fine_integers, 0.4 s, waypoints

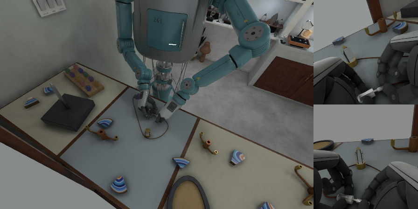R 488 37 818, 29 67 -68, 92 -40 -1, 0, tips 18 37 106, 19 53 108, 6 45 63. L 496 66 816, -7 -34 -94, -96 29 -4, 0, tips 18 -35 105, 19 -56 107, 7 -45 63. Base. Camera 895 113 1415, -63 -10 -77, -23 97 6
48793,3699,81797,-21253,-13809,-9153,0,1799,3694,10607,1913,5250,10836,637,4525,6285,49606,6578,81552,16990,-23053,3415,10,1821,-3539,10533,1858,-5631,10746,654,-4466,6266,0,0,0

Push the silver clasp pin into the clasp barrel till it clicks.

49021,4467,81486,-21256,-13784,-9134,0,2076,5234,9754,2293,3554,9441,636,4526,6369,49582,6545,81468,17018,-23056,3411,0,1999,-5141,9631,2160,-4073,9749,655,-4468,6257,5,-1,-1
